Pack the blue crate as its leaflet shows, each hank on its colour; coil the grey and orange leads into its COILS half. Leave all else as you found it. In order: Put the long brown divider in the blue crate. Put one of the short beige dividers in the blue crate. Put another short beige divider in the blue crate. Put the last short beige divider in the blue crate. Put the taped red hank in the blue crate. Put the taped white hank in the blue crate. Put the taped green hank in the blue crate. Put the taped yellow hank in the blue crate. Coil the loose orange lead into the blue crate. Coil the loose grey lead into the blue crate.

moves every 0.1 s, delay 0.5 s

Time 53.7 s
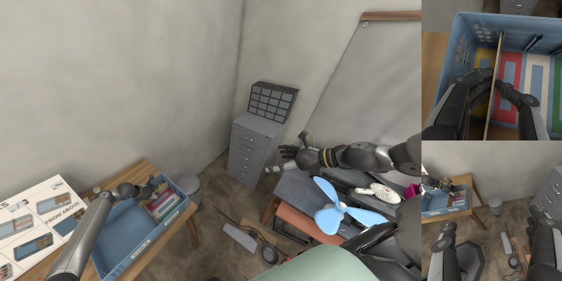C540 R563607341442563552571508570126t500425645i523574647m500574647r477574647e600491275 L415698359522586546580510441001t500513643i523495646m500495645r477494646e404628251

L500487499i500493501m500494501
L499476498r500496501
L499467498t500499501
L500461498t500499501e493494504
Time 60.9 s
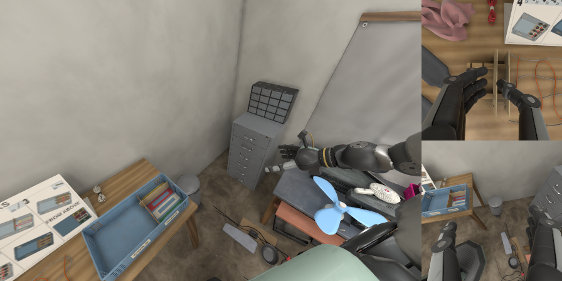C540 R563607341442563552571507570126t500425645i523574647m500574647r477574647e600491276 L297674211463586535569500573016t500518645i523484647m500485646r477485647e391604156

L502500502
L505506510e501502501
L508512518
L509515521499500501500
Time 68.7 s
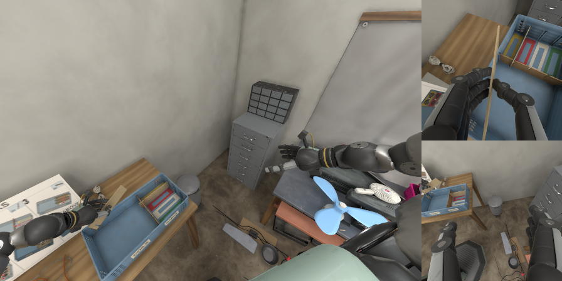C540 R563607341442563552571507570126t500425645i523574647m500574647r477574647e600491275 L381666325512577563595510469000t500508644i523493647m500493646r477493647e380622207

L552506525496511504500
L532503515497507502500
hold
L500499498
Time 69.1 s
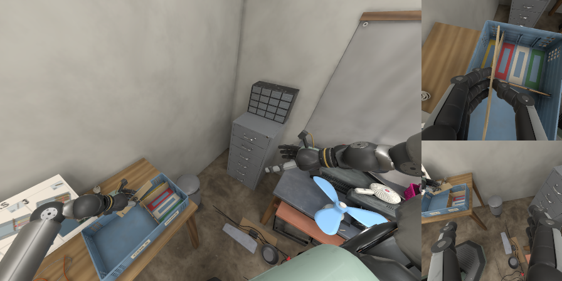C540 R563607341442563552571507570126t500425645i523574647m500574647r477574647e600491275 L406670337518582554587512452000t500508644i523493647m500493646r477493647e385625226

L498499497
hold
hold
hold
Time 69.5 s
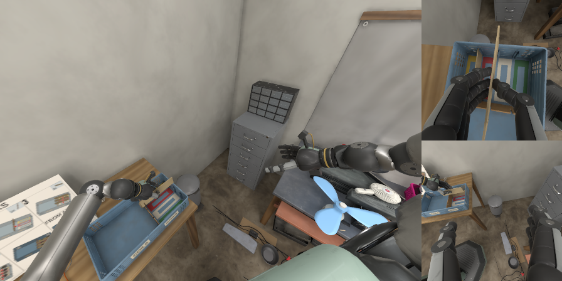C540 R563607340442563552571508570126t500425645i523574647m500574647r477574647e599491274 L427673346522587545578512439000t500508644i523493647m500493646r477493647e394625244

L499500499
hold
L498499498
hold
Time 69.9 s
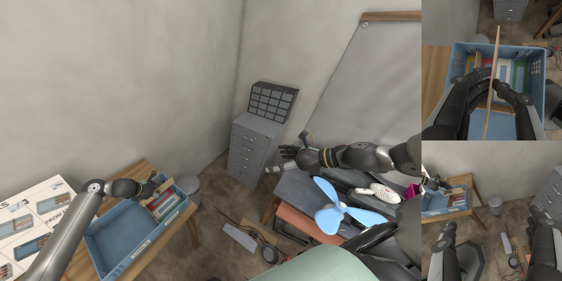C540 R563607341442563552571507570126t500425645i523574647m500574647r477574647e600491275 L427673347522587545578512438000t500508644i523493647m500493646r477493647e394625245

hold
L496501496500498500500
L493502493500497500500
L494504494
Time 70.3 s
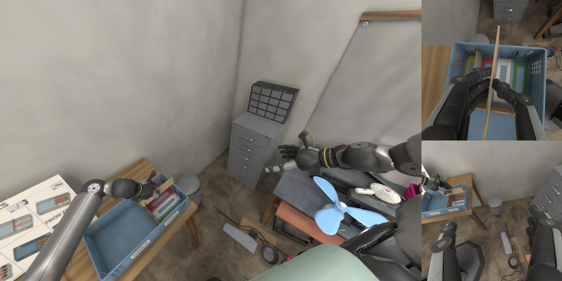C540 R563607341442563552571508570126t500425645i523574647m500574647r477574647e600491274 L427673347522587545578512438000t500508644i523493647m500493646r477493647e394625244

L498506497
L500509499
L500511499
L501511500
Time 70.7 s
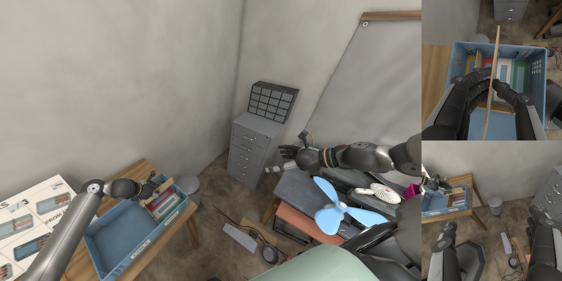C540 R563607341442563552571508570126t500425645i523574647m500574647r477574647e600491274 L426673346521587545579512439000t500508644i523493647m500493646r477493647e394626243

L501510500
L500510499
L500511499
L500511499
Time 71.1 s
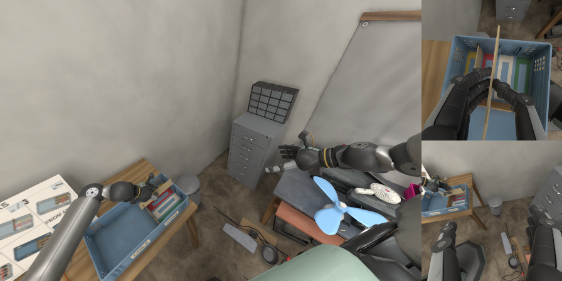C540 R563607341442563552571508570126t500425645i523574647m500574647r477574647e600491275 L425676345521587545579512440000t500508644i523493647m500493646r477493647e393626241

L500511499
L500511499
L500510499
L499506498
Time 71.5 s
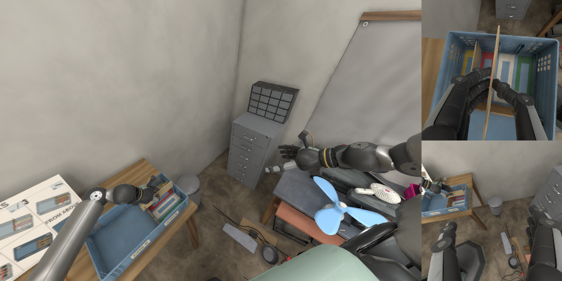C540 R563607341442563552571508570126t500425645i523574647m500574647r477574647e600491274 L425681345521587545579512440000t500508644i523493647m500493646r477493647e394628240

hold
hold
L500499499
Lt500479488
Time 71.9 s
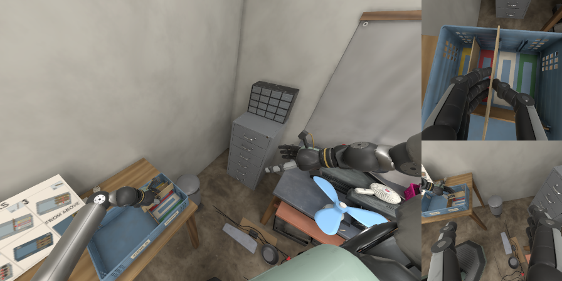C540 R563607341442563552571508570126t500425645i523574647m500574647r477574647e600491274 L425686345521587545579512440000t500508644i523493647m500493646r477493647e395629239

hold
L500499499
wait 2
L501499500
L501500501499500500500
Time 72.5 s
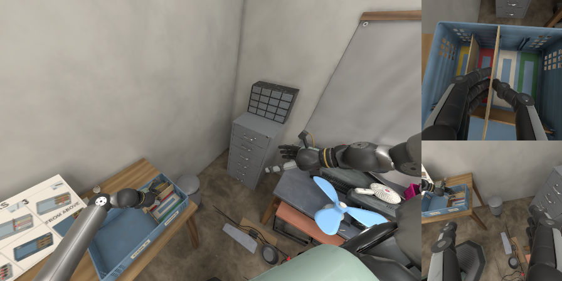C540 R563607341442563552571508570126t500425645i523574647m500574647r477574647e600491274 L425688345521587545579512441000t500508644i523494647m500493646r477493647e395629239

L501501501
L501502500
L500504499
L500505498
L500506498
L499507499
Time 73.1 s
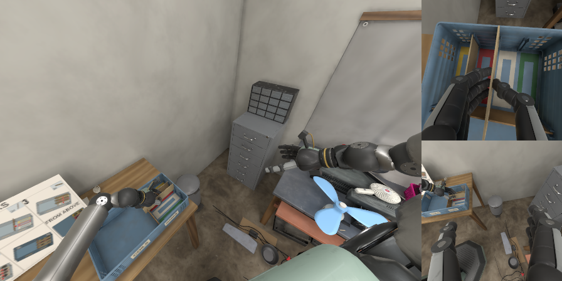C540 R563607341442563552571508570126t500425645i523574647m500574647r477574647e600491275 L425688346521587545579512440000t500508644i523494647m500493646r477493647e396629240

hold
hold
L500499499
hold
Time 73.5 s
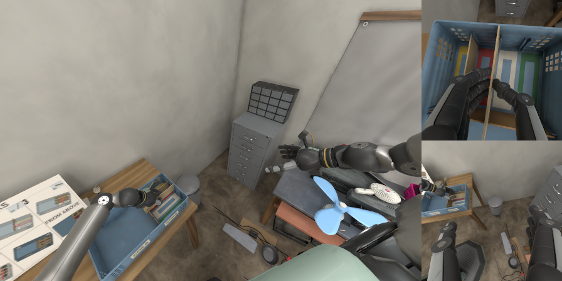C540 R563607341442563552571508570126t500425645i523574647m500574647r477574647e600491274 L426690346521587545579512440000t500508644i523494646m500493646r477493647e396629240

hold
L499504498
L498509498
L499513498
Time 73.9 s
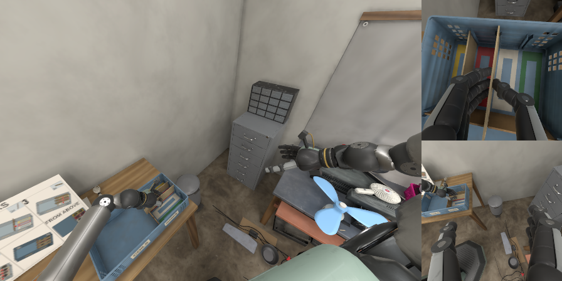C540 R563607341442563552571508570126t500425645i523574647m500574647r477574647e600491274 L425692346521587545579512440000t500508644i523494646m500493646r477493647e397629240

L500512499501501500500
L500508499
hold
hold
Li500517492m500513494
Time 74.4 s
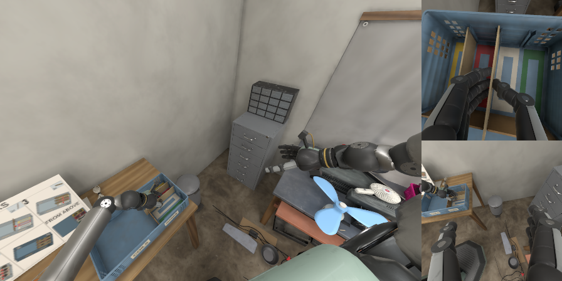C540 R563607341442563552571508570126t500425645i523574647m500574647r477574647e600491274 L425695346521587545579512440000t500508644i523494646m500493646r477493647e397630239

Lt500484492i500513494m500510496r500512495
Lt500494498i500504499m500503499r500504499
Lt500501500i500499500m500499500r500499500
L500502498
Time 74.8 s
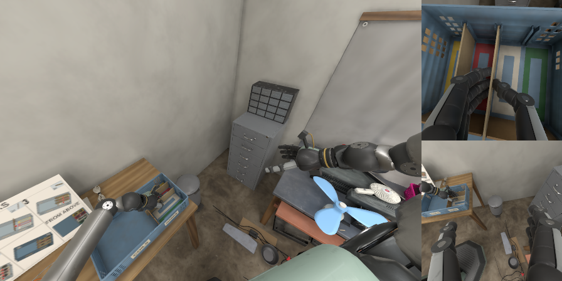C540 R563607341442563552571508570126t500425645i523574647m500574647r477574647e600491275 L425697346521587545579512440000t500508644i523493647m500493646r477494647e397630239

Lm500499500r500499500
Lt500501500i500499500r500499500
Lt500503500i500497500m500497500r500497500
Lt500507499i500492499m500493499r500492499
Lt500508500m500493500
Lt500505500i500495500m500495500r500495500
L500497499
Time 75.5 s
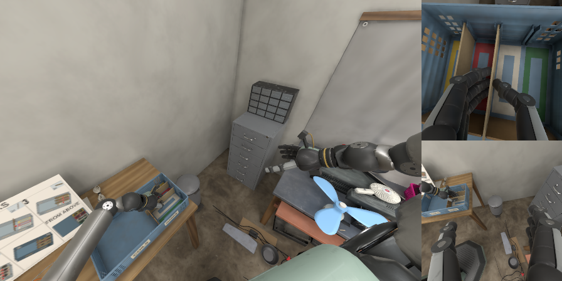C540 R563607341442563552571508570126t500425645i523574647m500574647r477574647e600491275 L425698346521587545579512440001t500510645i523492647m500491647r477492647e397630239

L499487499
L499475499
L499467499
L499461499e493492508
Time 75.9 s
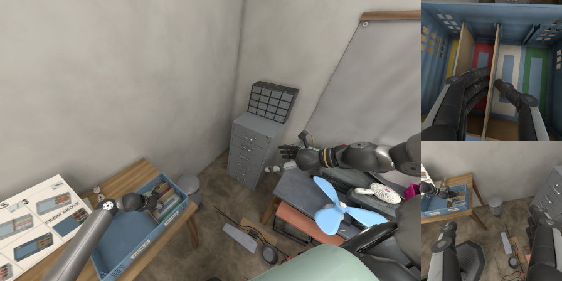C540 R563607341442563552571508570126t500425645i523574647m500574647r477574647e600491274 L425698346521587545579512440011t500515644i523486646m500486646r477486646e398630239

L499457499e492490511
L500452499e493489515
L500450499500500500500e488483519
L500451499e479474520
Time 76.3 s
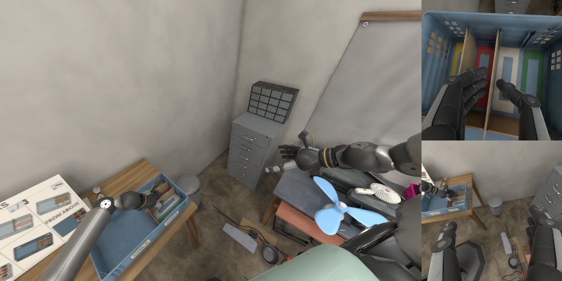C540 R563607341442563552571508570126t500425645i523574647m500574647r477574647e600491274 L425693346521587545579512440015t500517644i523484647m500484646r477484647e397630239

L499468499e484479515
L499488498499500500500e494490507
L500499498
hold
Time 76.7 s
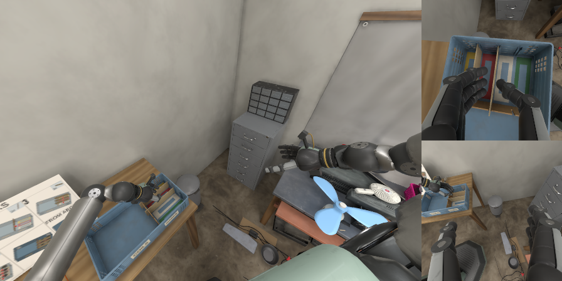C540 R563607341442563552571508570126t500425645i523574647m500574647r477574647e600491275 L425674346521587545579512440015t500517644i523484647m500484646r477484647e394626243

L500499499
L499499499
L496499499501498499500
L491500498501497498500e501504495
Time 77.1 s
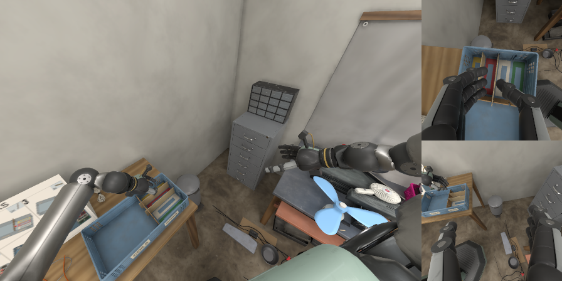C540 R563607341442563552571508570126t500425645i523574647m500574647r477574647e600491274 L425661345520587545579512440015t500517644i523484647m500484646r477484647e388619248

L487501497500495497500e502506494
L483501496500494496500e502507491
L477502495500492495500e502508488
L472504493500490494500e502510484
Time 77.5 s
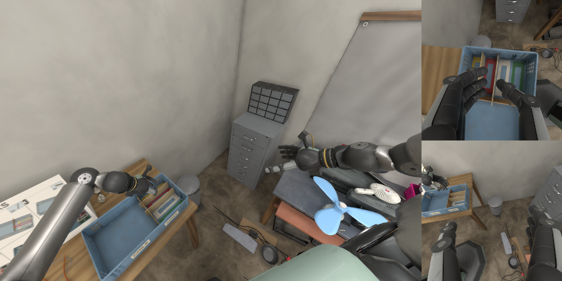C540 R563607341442563552571508570126t500425645i523574647m500574647r477574647e600491275 L425661346520587545579512440015t500517644i523484647m500484646r477484647e388619248

L467505490501488494500e502510482
L461507487500487494500e503511479
L455509482500486494500e504511477
L451511477500484494500e504511474
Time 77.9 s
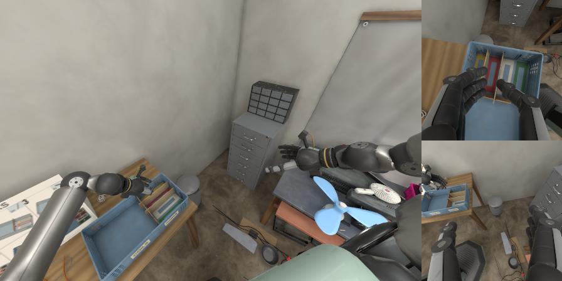C540 R563607341442563552571508570126t500425645i523574647m500574647r477574647e600491274 L419661345521586547584508447015t500517644i523484647m500484646r477484647e388621245

L446513471500483495500e504510472
L443515465499482495500e504509470
L440516458499481495500e505508469
L437517450499480496500e506508466
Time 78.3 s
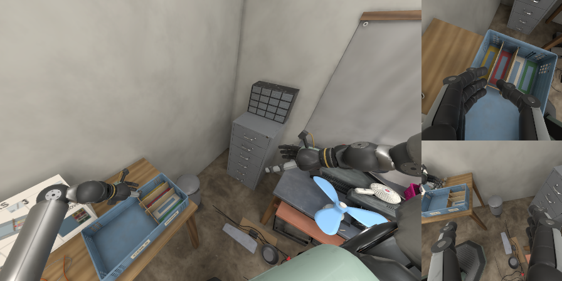C540 R563607341442563552571508570126t500425645i523574647m500574647r477574647e600491274 L403664341520584551593500463015t500517644i523484647m500484646r477484647e389625237

L436516443498480498500e506506465
L437515436497480498500e506504466
L439514430497480499500e506502465
L442511426497480500500e507500464
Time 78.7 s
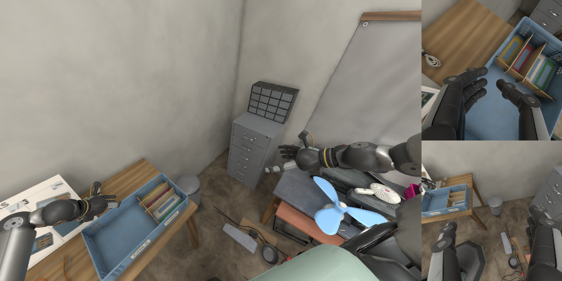C540 R563607341442563552571508570126t500425645i523574647m500574647r477574647e600491275 L379670328513583554599492489015t500517644i523484647m500484646r477484647e391630224

L445508421497480501500e507498464
L450504421497482502500e507497466
L454501419497482502500e506496468
L461497423497484503500e506494471
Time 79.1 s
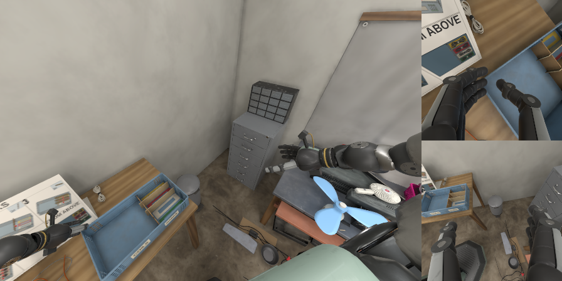C540 R563607341442563552571507570126t500425645i523574647m500574647r477574647e600491275 L351677303500584554597487519015t500517644i523484647m500484646r477484647e393632209

L466494425496485503500e506493472
L471492431496486503500e505493476
L475491436497487503500e505493478
L481490445497490503500e505494481
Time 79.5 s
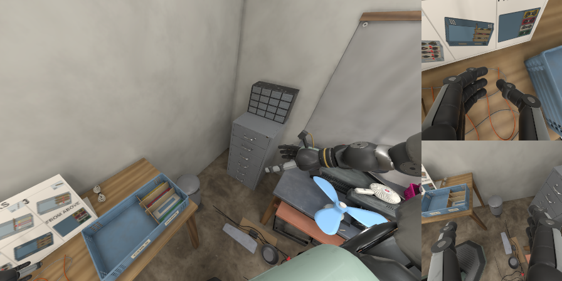C540 R563607341442563552571507570126t500425645i523574647m500574647r477574647e600491275 L327680269484586549588490546015t500517644i523484647m500484646r477484647e396632193

L485489452497492503500
L489491461498493503500
L492492471499494502500
L496495481499496501500
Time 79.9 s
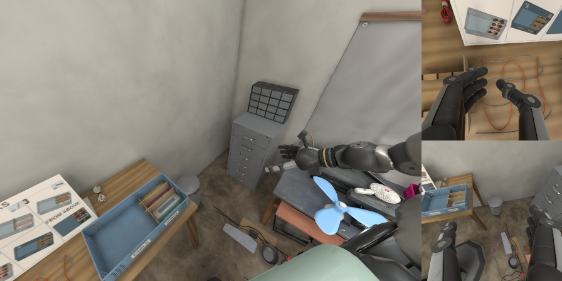C540 R563607341442563552571507570126t500425645i523574647m500574647r477574647e600491275 L312677237471587540576496565015t500517644i523484647m500484646r477484647e398629181

L498497491
L500499497
hold
hold
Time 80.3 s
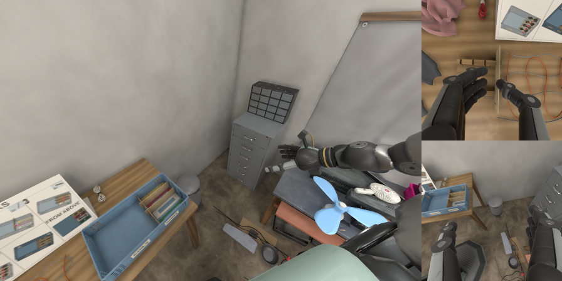C540 R563607341442563552571507570126t500425645i523574647m500574647r477574647e600491276 L305673218463587534568501573015t500517644i523484647m500484646r477484647e400626174

hold
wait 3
L504510508e504499496
L508521516e507502497
L509525519501501499500
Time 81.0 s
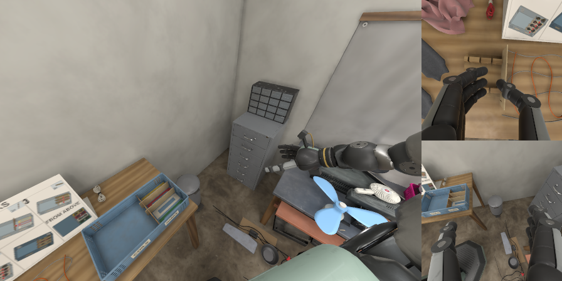C540 R563607341442563552571507570126t500425645i523574647m500574647r477574647e600491275 L304672215462587532566502575015t500517644i523484647m500484646r477484647e400625172

L508523518
L506521514501500500500
L505519508
L503517504
L501515501
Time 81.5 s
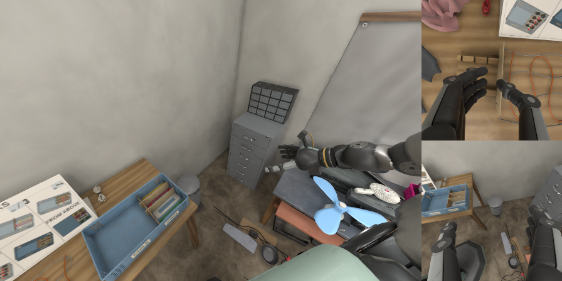C540 R563607341442563552571507570126t500425645i523574647m500574647r477574647e600491276 L306678219462587532567501575015t500517644i523484647m500484646r477484647e402625171

L501514500
L501513499
L501508499
hold
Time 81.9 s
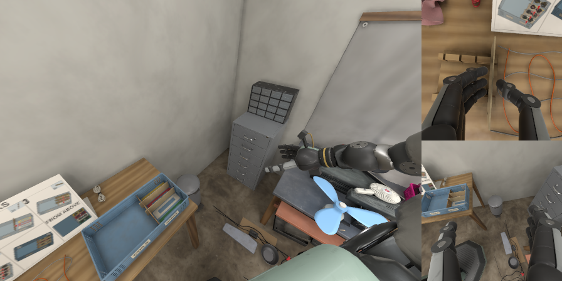C540 R563607341442563552571507570126t500425645i523574647m500574647r477574647e600491275 L308687224463587533567500574015t500517644i523484647m500484646r477484647e405629174

hold
Lt500499500i500502500m500501500r500502500
Lt500496500i500505500m500504500r500505500
Li500505500r500506500
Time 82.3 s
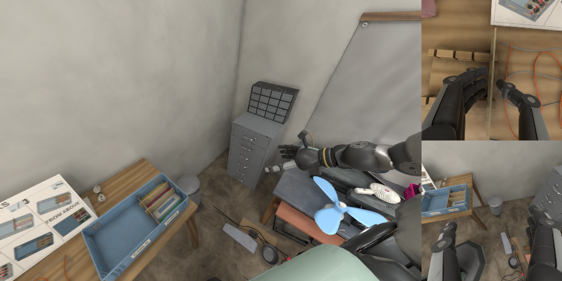C540 R563607341442563552571507570126t500425645i523574647m500574647r477574647e600491275 L308694224463587533567500574015t500517644i523484647m500484646r477484647e406630175

Lt500496500i500505500m500505500r500506500
Lt500496500i500505500m500505500r500506500
Lt500496500i500505500m500505500r500501499
Lt500496500i500505500m500505500
Lt500496500i500505500m500505500
Lt500501500i500501500m500501500r500501500
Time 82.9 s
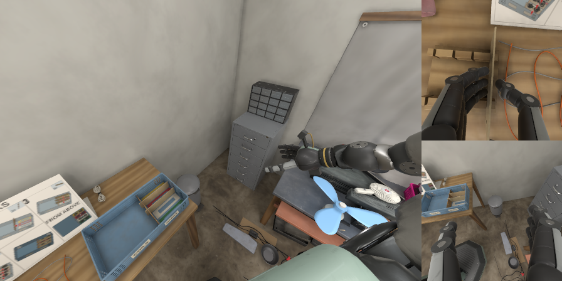C540 R563607341442563552571507570126t500425645i523574647m500574647r477574647e600491275 L308694224463587533567500574010t500515644i523487647m500487646r477488647e406630175

Lt500492496i500505497m500505497r500506498
Lt500482491i500510495m500510495r500511496
Lt500476486i500513493m500513493r500513494
L500498499m500512494
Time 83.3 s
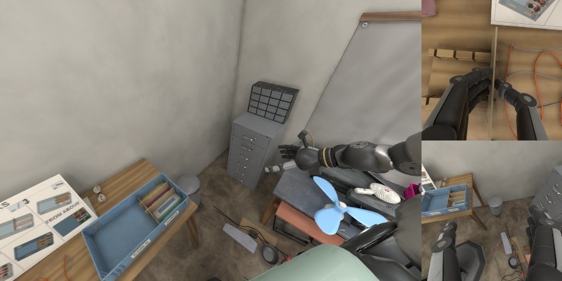C540 R563607341442563552571507570126t500425645i523574647m500574647r477574647e600491275 L308694224463587533567500574002t500511645i523492647m500492647r477490647e406630175

L500488499i500513494m500513494
L500476498
L503469492
L506466487
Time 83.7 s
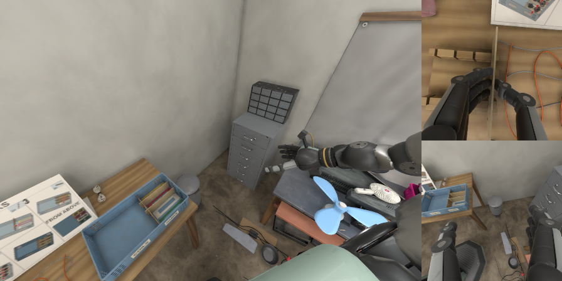C540 R563607341442563552571507570126t500425645i523574647m500574647r477574647e600491275 L308694224463587533567500574000t500509644i523494646m500493646r477493646e406630175

L509466488501501500500
L512467495502503501500e501489482
L517474515507509503500e506490480
L522480535512515506500e511493483
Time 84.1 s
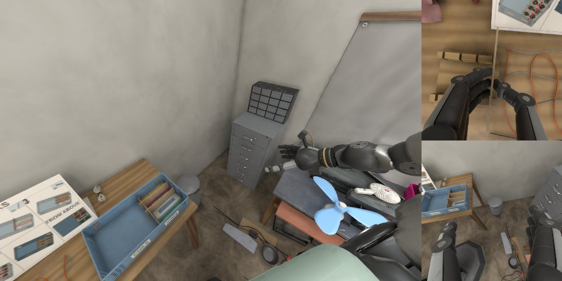C540 R563607341442563552571507570126t500425645i523574647m500574647r477574647e600491275 L308687224463587533567500574000t500508643i523494646m500493646r477493645e406630175

L526485549515518507500e514502494
L526486554515519507500
L527487556516519507500
L527487556516519508500
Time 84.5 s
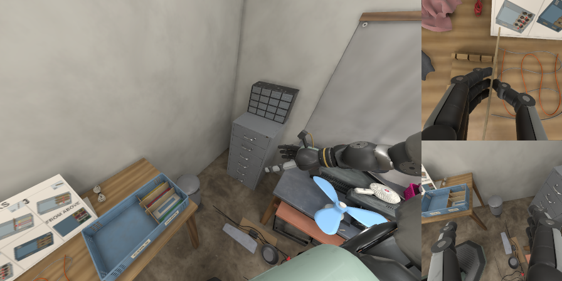C540 R563607341442563552571507570126t500425645i523574647m500574647r477574647e600491276 L312673221462585537569500572000t500508643i523494646m500493646r477493645e406627169

L531489555515519508500t500479488i500514493r500512495
L537491557516519508500
L542494554516518507500
L546496553514518507500
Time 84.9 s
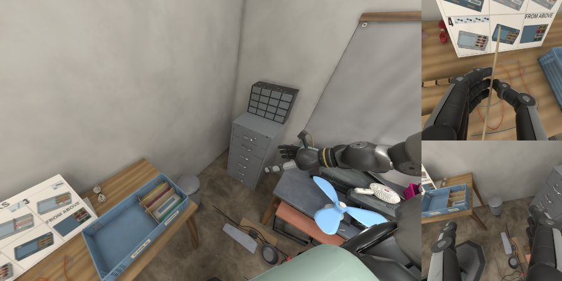C540 R563607341442563552571507570126t500425645i523574647m500574647r477574647e600491276 L324666244468571563586494550000t500508643i523494646m500493646r477493645e411627166

L544497546505516506500
L541498538497514505500
L541500534493512505500
L542501533491512505500
